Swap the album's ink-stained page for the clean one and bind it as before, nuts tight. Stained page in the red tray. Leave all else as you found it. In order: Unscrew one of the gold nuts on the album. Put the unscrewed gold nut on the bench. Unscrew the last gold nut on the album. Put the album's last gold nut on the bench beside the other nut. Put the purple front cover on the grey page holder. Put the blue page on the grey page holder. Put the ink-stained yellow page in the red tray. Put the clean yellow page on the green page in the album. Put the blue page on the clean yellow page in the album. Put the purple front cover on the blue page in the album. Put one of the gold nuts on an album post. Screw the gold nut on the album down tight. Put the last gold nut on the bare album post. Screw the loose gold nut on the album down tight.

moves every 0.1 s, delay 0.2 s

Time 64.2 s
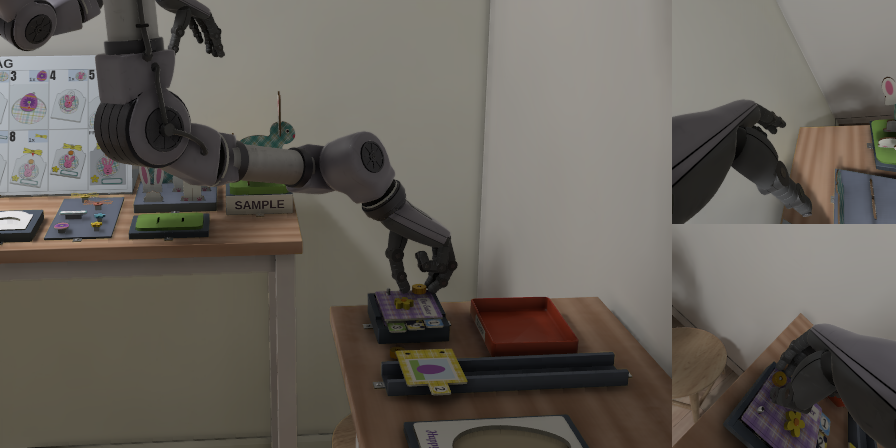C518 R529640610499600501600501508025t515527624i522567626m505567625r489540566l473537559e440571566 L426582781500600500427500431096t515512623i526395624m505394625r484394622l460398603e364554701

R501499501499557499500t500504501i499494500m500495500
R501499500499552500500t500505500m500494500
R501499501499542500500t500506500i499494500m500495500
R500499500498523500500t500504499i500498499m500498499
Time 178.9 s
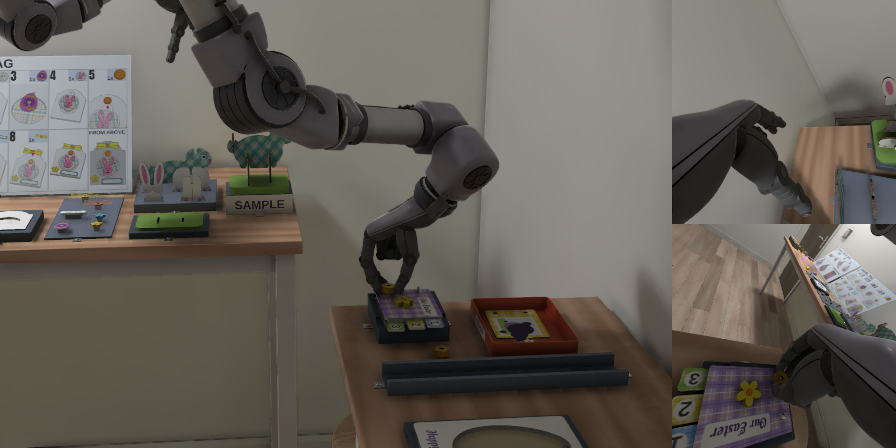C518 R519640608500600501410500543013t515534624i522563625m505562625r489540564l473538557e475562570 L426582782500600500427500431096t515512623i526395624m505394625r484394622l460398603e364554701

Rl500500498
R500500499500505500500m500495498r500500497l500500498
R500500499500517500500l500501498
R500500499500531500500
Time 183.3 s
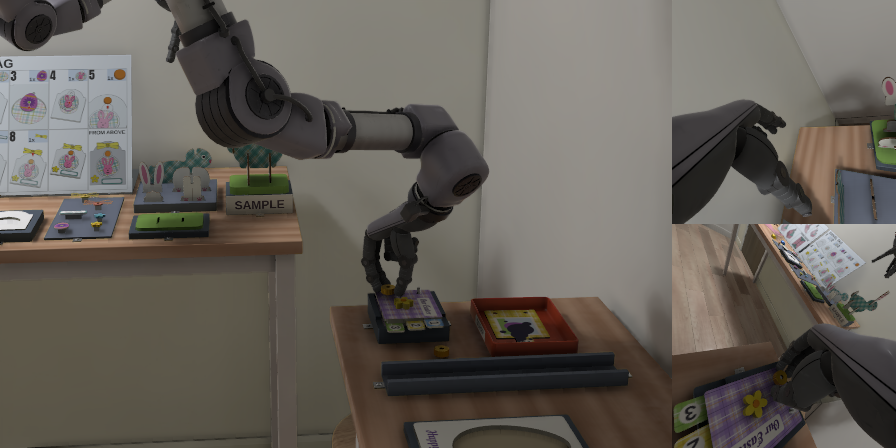C518 R519640608501600501418500558018t515531624i522565626m505563625r489540566l473537559e474563567 L426582782500600500427500431096t515512623i526395624m505394625r484394622l460398603e364554701

R499500499499530500500t500501500i500498500m500497499
R499501498500546500500t501505499i500495499m500495499r500500498l500500499
R498501499500554500500t501510497i499492498m500493498r500500497l500500497
R498500500501557500500t502512496i499492498m500493498r500500497
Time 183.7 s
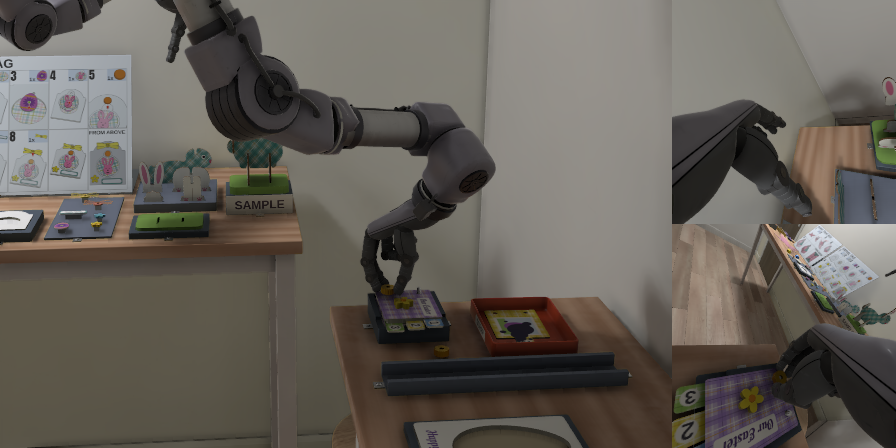C518 R519640608501600499430501571016t515533624i522566626m505564625r489540566l473537559e470564557 L426582782500600500427500431096t515512623i526395624m505394625r484394622l460398603e364554701

R499500500501558500500t501512496m500492497r500500497l500500497
R499500500501556500500r500500497l500500498
R499500501501557499500r500500497l500500498
R499500501501555499500r500500497l500500498
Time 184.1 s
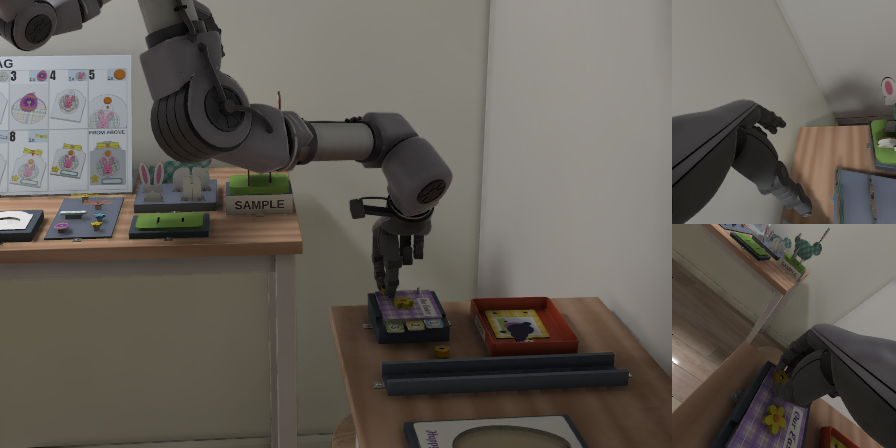C518 R518640608499600499505501600012t515535624i522564625m505562625r489540562l473537556e453566543 L426582782500600500427500431096t515512623i526395624m505394625r484394622l460398603e364554701

R500500501500555499500
R500499501500552499500r500501497l500501498
R500500501500551498500
R500500502499553499500
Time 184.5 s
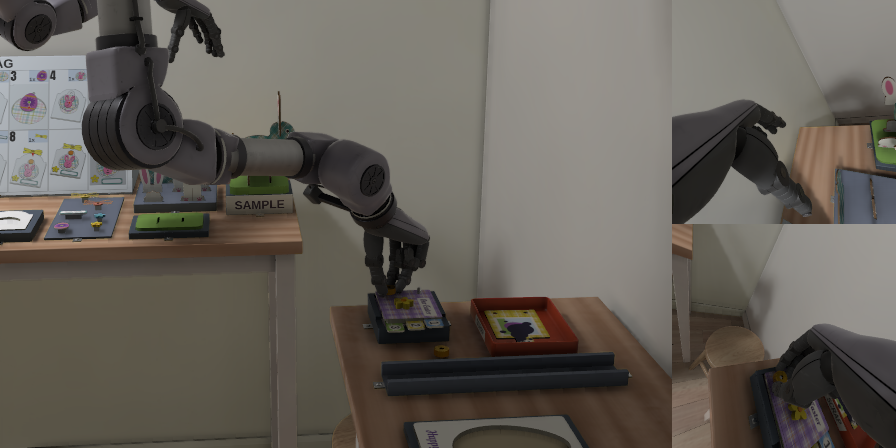C518 R518640608499600500575501566012t515535624i522563625m505561625r489540559l473537554e434569551 L426582782500600500427500431096t515512623i526395624m505394625r484394622l460398603e364554701

R501500502499553499500m500494498r500501499l500501499
R501500501499556499500
R501500501499556499500
R502500501499557499500m500495498r500501499l500501499
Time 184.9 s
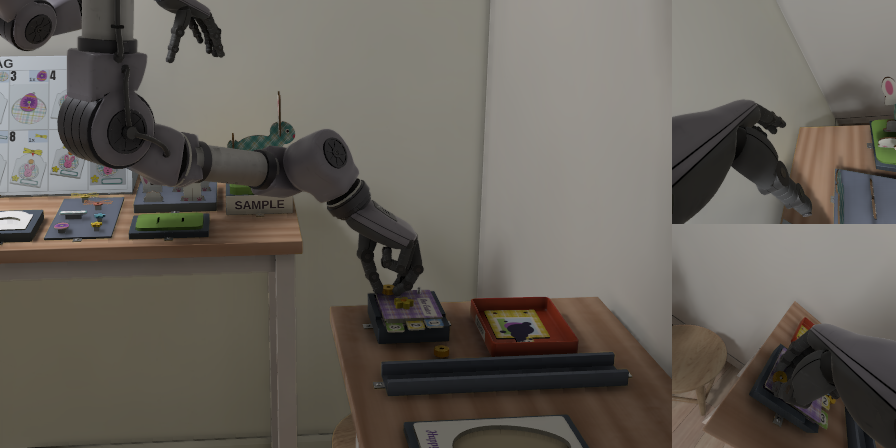C518 R517640609499600500600501494012t515534624i522563625m505561625r488542556l473539552e429571567 L426582782500600500427500431096t515512623i526395624m505394625r484394622l460398603e364554701

R502499500499554500500t501509497i500496499m500496498
R502499500499545500500t500503500i500499500m500499500r500500501
R502499500499531500500t501500500i500501500m500501500r500499501l500499501
R500500500499504501500t501500500i500502500
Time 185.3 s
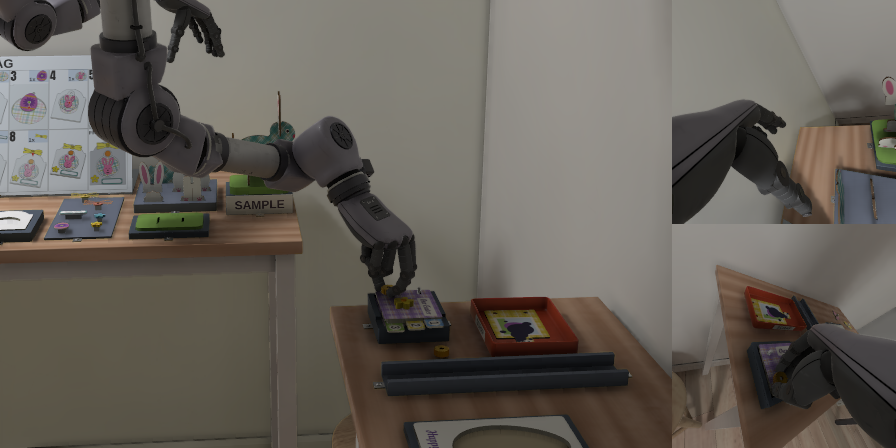C518 R518640609500600501565500424013t514533624i522562625m505561625r488543556l472540551e439570583 L426582782500600500427500431096t515512623i526395624m505394625r484394622l460398603e364554701

R500500499500479501500m500501500
R499501499500459501500t500500499i500502500
R499501499500448500500t500497499i500504500m500503499
R499500499500444500500t500497499m500504499
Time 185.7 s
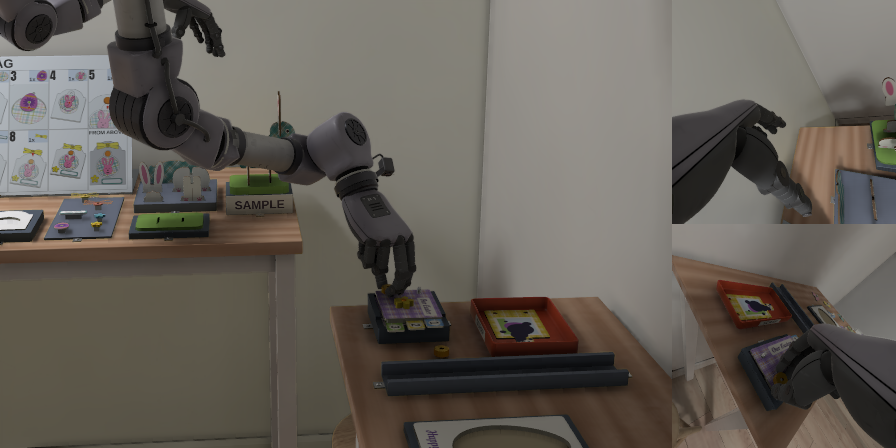C518 R518640609500600500569500427017t515532624i522564625m505562625r488542557l473539552e435570579 L426582782500600500427500431096t515512623i526395624m505394625r484394622l460398603e364554701

R499500498500443500500t500497500i500501500m500503500
R500499498501445500500r500499504l500499503
R500499499501446500500t500498501m500501501r500499505l500499505
R501499499501446500500r500499506l500499505
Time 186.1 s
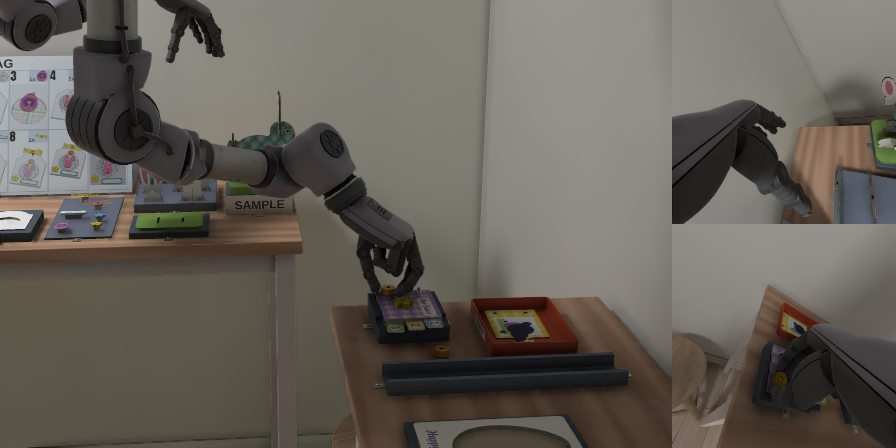C518 R518640609500600499600500499023t515528624i522567625m505566625r488542557l473539552e429570562 L426582782500600500427500431096t515512623i526395624m505394625r484394622l460398603e364554701

R501499499501447500500i500501500r500499505l500500504
R501499499501447500500r500499504
R500499500501446501500
R501499501501446501500l500500501
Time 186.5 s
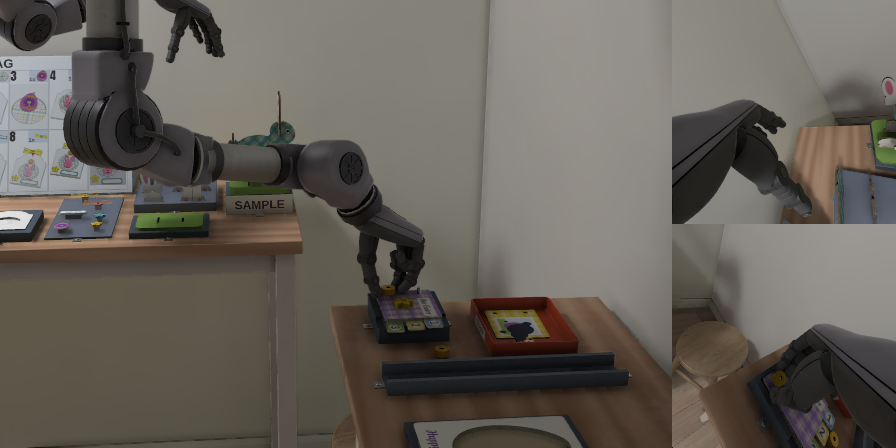C518 R518640608500600499571501570025t515527624i522567625m505567626r489540564l473538558e439568547 L426582782500600500427500431096t515512623i526395624m505394625r484394622l460398603e364554701

R501499501501444501500r500500501
R501499500501443501500
R501498501501443502500t500501500m500499500
R501498501501443502500t500505500i500497500m500496500
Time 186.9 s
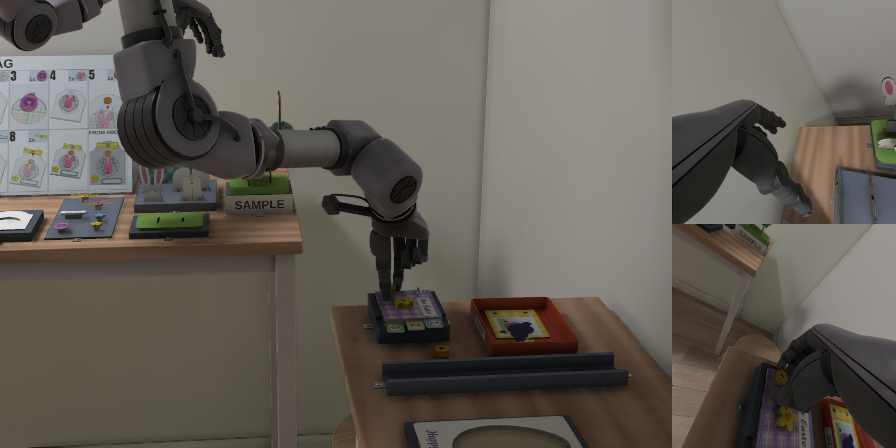C518 R518641608501600498499502600025t515527625i522567625m505567625r489540566l473538559e458565545 L426582781500600500427500431096t515512623i526395624m505394625r484394622l460398603e364554701

R501498502501443502500t500506500i500496500m500495500
R501499501500451502500t500505500i500496500m500495500
R500499501500460501500t500505500i500501500m500500499
R500499500500475501500t501504499i500498500m500498499r500500499
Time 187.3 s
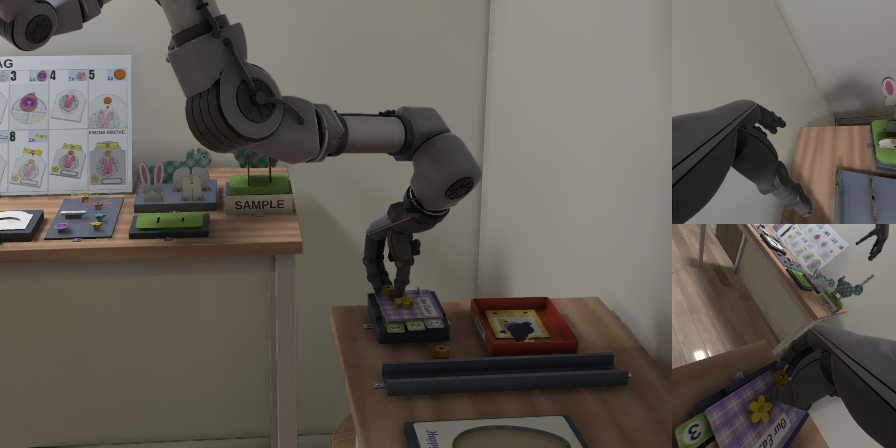C518 R518640608501600500426501568018t515531625i522565625m505563626r489540566l473538559e473563563 L426582782500600500427500431096t515512623i526395624m505394625r484394622l460398603e364554701

R500499500499489501500t501508497i500496499m500496498r500500497l500500497
Ri500495499m500494498
Rt500508498i500494499m500493498r500500497
Rt500508498r500500497l500500498
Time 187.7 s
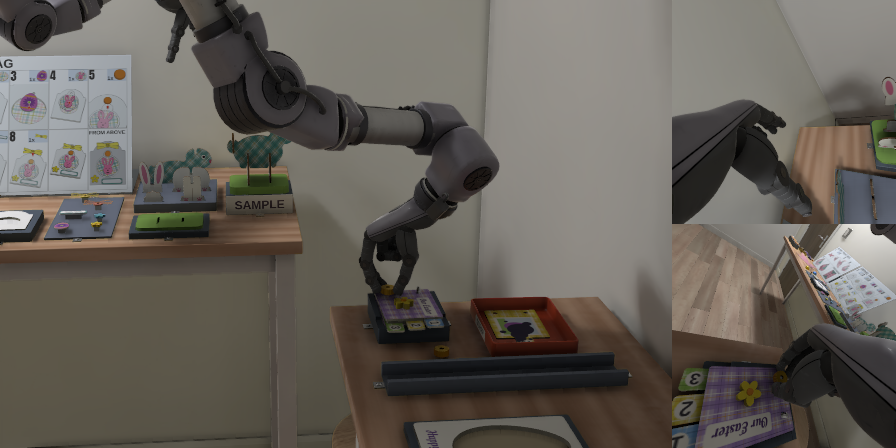C518 R519640608500600500409500542014t515535624i522564625m505563625r489540564l473538558e475562571 L426582782500600500427500431096t515512623i526395624m505394625r484394622l460398603e364554701

Ri500496499l500500498
R500500500500509500500m500495498r500500497l500500498
R500500499500523500500r500501497l500500498
R500500498500537499500t501510497i500496499m500494498l500501498
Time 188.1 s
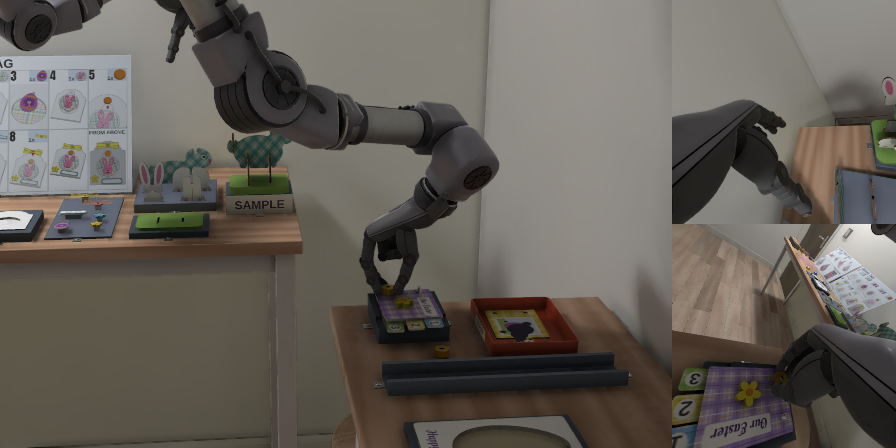C518 R518640609500600500410500544013t515534624i522563625m505561625r489540561l473538555e475562569 L426582782500600500427500431096t515512623i526395624m505394625r484394622l460398603e364554701

R499501499500549499500t501511496i500495498r500501498l500501498
R499501499501555500500t502512496i500494498m500493497r500501498l500501498
R499500499501556500500m500492497
R499500500501556499500t501512496r500501499l500501499
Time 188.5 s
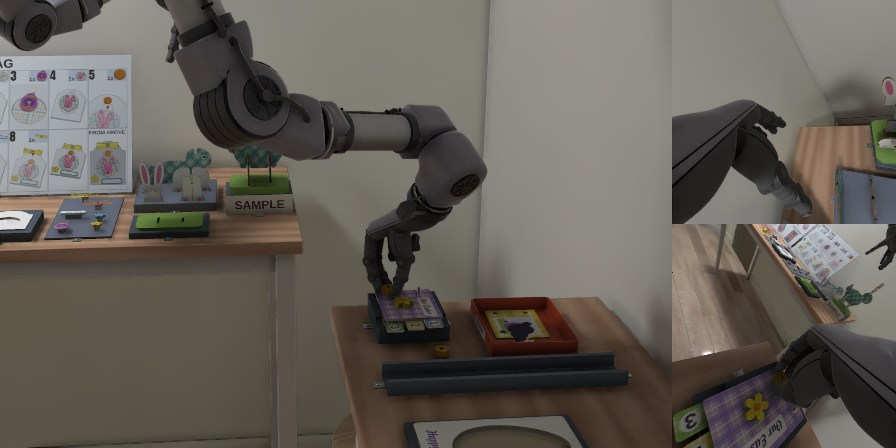C518 R518640608500600499450501586013t515535624i522563625m505562625r488541558l473539553e466564551 L426582782500600500427500431096t515512623i526395624m505394625r484394622l460398603e364554701

R499500500501557499500r500501499l500501499
R499500500501556499500m500493497r500501499
R499500501500554499500
R499500501500554499500
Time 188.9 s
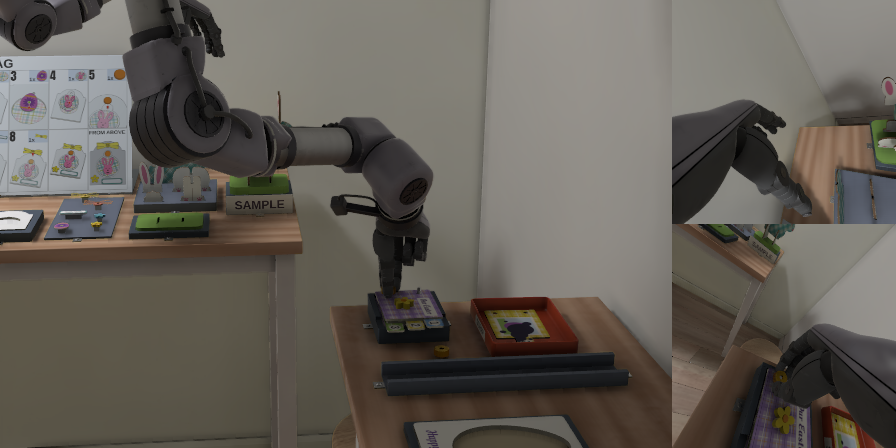C518 R518640608499600499530501596012t515535624i522563625m505561625r488542556l472540551e447567543 L426582782500600500427500431096t515512623i526395624m505394625r484394622l460398603e364554701

R500499501500553498500
R500500501499552498500
R501500502499552499500
R501500502500553499500
